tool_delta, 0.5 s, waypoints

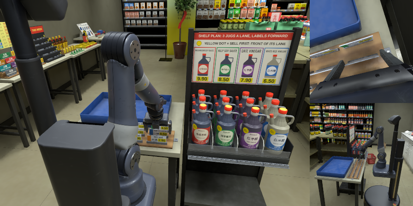R 5 591 890, 7 93 36, 98 -1 -18, 110. Base. Camera 642, -1 44 90, 100 2 0

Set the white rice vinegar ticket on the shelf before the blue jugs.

R498500506500500500497 B500500500
